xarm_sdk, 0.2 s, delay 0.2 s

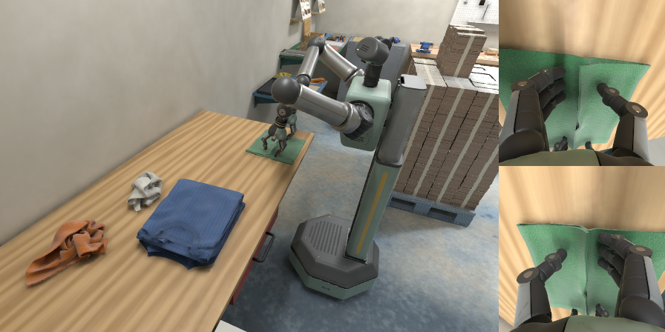R 438 -35 889, 20 -1 -98, -98 -2 -20, 48, tips 0 -33 145, 23 33 147, 0 33 146, -23 33 146. L 437 163 890, 20 0 -98, 98 1 20, 48, tips 0 33 144, 23 -33 147, 0 -33 146, -23 -33 146. Base. Camera 72 1392 1635, 31 -77 -55, -92 -39 3
right.set_servo_cartesian([438.2, -35.3, 889.3, -168.2, -0.7, -89.0])
right.set_gripper_position(324)
right.move_thumb(0.0, -33.1, 145.1)
right.move_index(23.0, 32.6, 146.9)
right.move_middle(0.0, 32.7, 146.5)
right.move_ring(-23.0, 33.0, 146.1)
left.set_servo_cartesian([436.8, 162.6, 889.8, 168.5, 0.1, 90.3])
left.set_gripper_position(326)
left.move_thumb(0.0, 33.1, 144.4)
left.move_index(23.0, -32.8, 146.5)
left.move_middle(0.0, -33.0, 146.5)
left.move_ring(-23.0, -32.9, 146.2)
base.move(0.0, 0.0, 0.0)

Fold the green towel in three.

right.set_servo_cartesian([425.0, -35.2, 905.7, -172.3, -0.6, -89.0])
right.set_gripper_position(304)
right.move_thumb(0.0, -31.5, 144.6)
right.move_index(23.0, 31.5, 146.8)
right.move_middle(0.0, 31.1, 146.8)
right.move_ring(-23.0, 31.6, 147.0)
left.set_servo_cartesian([424.0, 162.1, 906.7, 172.8, 0.0, 90.3])
left.set_gripper_position(311)
left.move_thumb(0.0, 31.6, 144.9)
left.move_index(23.0, -31.8, 146.5)
left.move_middle(0.0, -32.0, 146.5)
left.move_ring(-23.0, -32.7, 146.3)
base.move(0.0, -0.1, 0.0)
